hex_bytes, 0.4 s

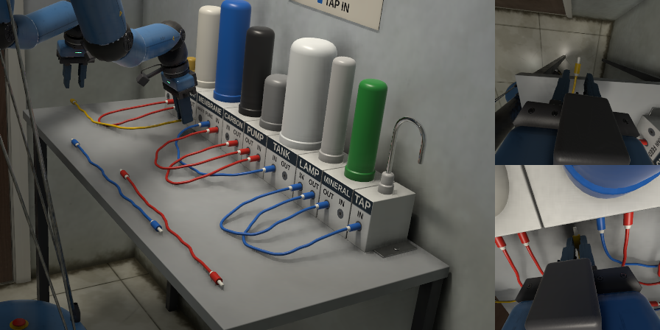R -107 631 1820, 22 97 13, 52 0 -85, 12. L -436 623 2015, -11 97 22, 90 0 44, 30. Base. Camera 684, 3 38 92, 100 -9 0

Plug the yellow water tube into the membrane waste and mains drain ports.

800800800800800800FF67C78099B08076AB7EDAE4800800800
